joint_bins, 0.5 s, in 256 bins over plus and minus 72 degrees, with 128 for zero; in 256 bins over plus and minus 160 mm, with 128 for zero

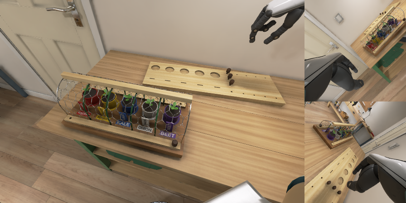R joints 143 86 -100 88 116 -89 -53, 468 -483 216, 15 -9 -98, 53 85 0, 15, tips 15 26 124, 15 67 125, 6 44 74. L joints 117 84 -66 107 111 -88 -11, 448 382 238, 0 0 -100, -77 64 0, 15, tips 15 -25 124, 15 -68 125, 6 -43 74. Torso joints 173. Base. Head -20 50. Camera 201 -26 400, 60 -22 -77, -34 -94 0

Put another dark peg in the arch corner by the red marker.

107 139 118 141 127 156 116 39 128 128 128 128 128 128 128 128 128 128 128 128 128 128 128 128 41 128 128 128 128 128 128 128 128 128 128 128 128 128 128 128
